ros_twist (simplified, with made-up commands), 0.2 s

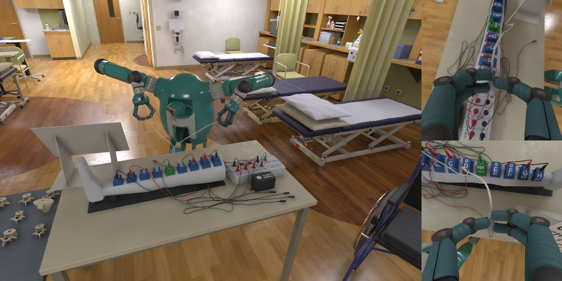R 440 -102 342, 32 28 -91, 63 -78 -2, 2, tips 0 -11 128, 12 8 130, -12 9 130. L 418 307 347, 34 -47 -82, -82 -58 0, 2, tips 0 11 128, 12 -8 129, -12 -9 129. Base. Camera 1587 462 912, -86 -15 -49, -18 98 2

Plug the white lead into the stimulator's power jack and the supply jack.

right_twist: {linear: {x: -0.004, y: -0.003, z: 0.008}, angular: {x: -0.03, y: -0.02, z: 0.04}}
right_gripper: {position: 0.000}
right_thumb: {thumb_x: 0.000, thumb_y: 0.000, thumb_z: 0.000}
right_index: {index_x: 0.000, index_y: 0.000, index_z: 0.000}
right_middle: {middle_x: 0.000, middle_y: 0.000, middle_z: 0.000}
left_twist: {linear: {x: 0.000, y: 0.000, z: 0.000}, angular: {x: 0.00, y: 0.00, z: 0.00}}
left_gripper: {position: 0.000}
left_thumb: {thumb_x: 0.000, thumb_y: 0.000, thumb_z: 0.000}
left_index: {index_x: 0.000, index_y: 0.000, index_z: 0.000}
left_middle: {middle_x: 0.000, middle_y: 0.000, middle_z: 0.000}
cmd_vel: {linear: {x: 0.000, y: 0.000}, angular: {z: 0.00}}
